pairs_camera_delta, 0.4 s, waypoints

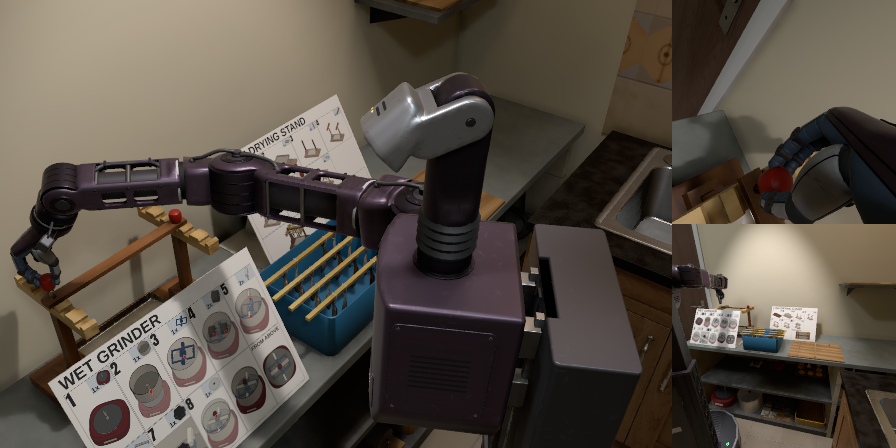R -490 93 1170, 12 80 59, -98 -1 21, 18, tips 12 22 104, 19 51 105, 5 54 105, -9 36 47, -18 35 43. Base. Camera 1079, 1 -80 -60

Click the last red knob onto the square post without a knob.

position x=+0 y=+5 z=+7 rotation rx=+0.0 ry=+0.2 rz=+0.2 grip=-15 thumb thumb_x=+1 thumb_y=+12 thumb_z=-3 index index_x=-1 index_y=-7 index_z=-2 middle middle_x=+0 middle_y=-3 middle_z=-1 ring ring_x=+0 ring_y=-1 ring_z=+0 little little_x=+1 little_y=-1 little_z=+1 | base forward=+0 left=+0 turn_left=+0.0
